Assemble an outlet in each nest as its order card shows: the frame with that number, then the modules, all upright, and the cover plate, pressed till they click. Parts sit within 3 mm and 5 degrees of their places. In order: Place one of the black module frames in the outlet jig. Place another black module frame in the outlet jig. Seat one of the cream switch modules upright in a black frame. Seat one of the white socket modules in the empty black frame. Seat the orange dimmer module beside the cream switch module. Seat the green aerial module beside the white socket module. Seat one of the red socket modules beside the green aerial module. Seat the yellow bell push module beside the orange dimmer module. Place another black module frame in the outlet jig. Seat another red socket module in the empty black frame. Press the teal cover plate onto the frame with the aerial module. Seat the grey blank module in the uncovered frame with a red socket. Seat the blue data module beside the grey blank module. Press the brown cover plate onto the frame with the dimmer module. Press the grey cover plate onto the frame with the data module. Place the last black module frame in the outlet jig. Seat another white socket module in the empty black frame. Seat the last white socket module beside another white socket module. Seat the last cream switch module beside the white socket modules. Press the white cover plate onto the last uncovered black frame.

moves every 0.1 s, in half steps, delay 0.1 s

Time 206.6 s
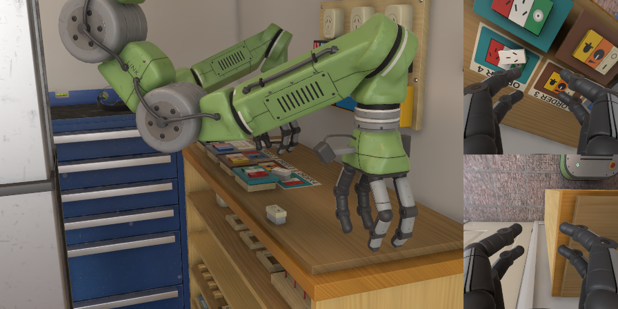C514 R547569422500600500466500594050t518467646i518533647m482534646r482466647e477530443 L525572562500600501428499570051t518533646i518466647m482466647r482534647e453531545

L516500467499494498500
L506500485
hold
L498500500498500500500
hold
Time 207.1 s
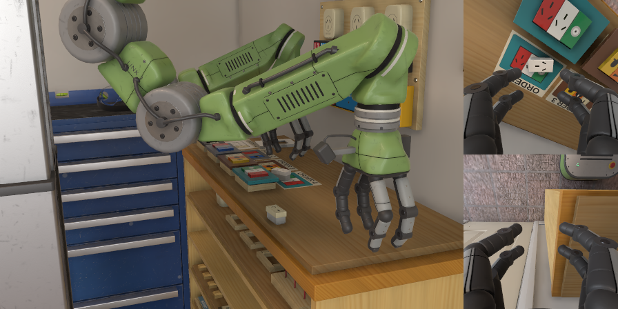C514 R547569421500600500466500594050t518467646i518533647m482534646r482466647e477530443 L529572553500600501425500566051t518533646i518466647m482466647r482534647e456531544

hold
L500508502
L500516502
L500522502
L498524501
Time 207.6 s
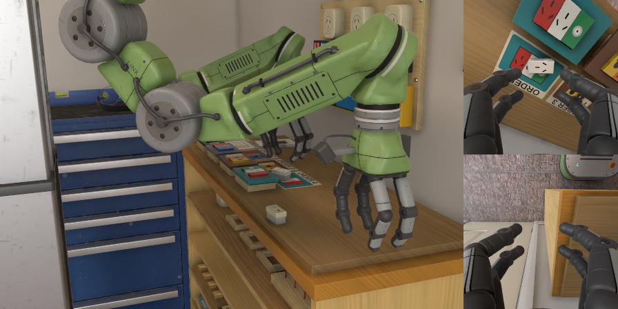C514 R547569421500600500466500594050t518467646i518533647m482534646r482466647e477530443 L530574553500600500425500566051t518533646i518466647m482466647r482534647e456532544

L498524501
L498524501
L498520501
L498516501t500498500i500503500m500503500r500497500
L500510500t500496500i500505500m500505500r500495500
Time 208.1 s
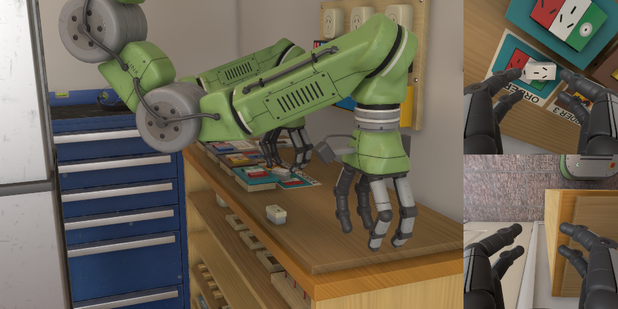C514 R547569422500600500466500594050t518467646i518533647m482534646r482466647e477530443 L530581554500600500425500566051t518533646i518466647m482466647r482534647e455534544

L498506500t500496500i500505500m500505500
Lt500495500i500505500m500505500r500495500
Lt500496500i500505500m500505500r500495500
Lt500496500i500505500m500505500r500495500
Lt500501500i500501500m500505500r500495500
